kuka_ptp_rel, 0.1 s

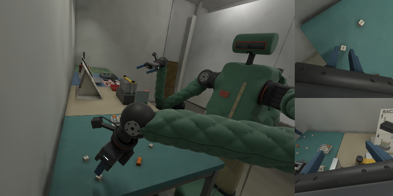R joints 14 40 33 144 -124 91 7, 563 -468 295, 93 13 -35, 18 -98 12, 110. L joints 87 33 -91 78 -88 61 -9, 988 104 53, 26 -35 -90, -80 -61 0, 27. Torso joints 596. Base. Camera 1094 442 391, -54 -80 -28, -84 51 15

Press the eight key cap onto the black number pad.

L: PTP_REL {A1 -0.37, A2 -0.46, A3 0.01, A4 -0.67, A5 0.01, A6 -0.21, A7 -0.56}
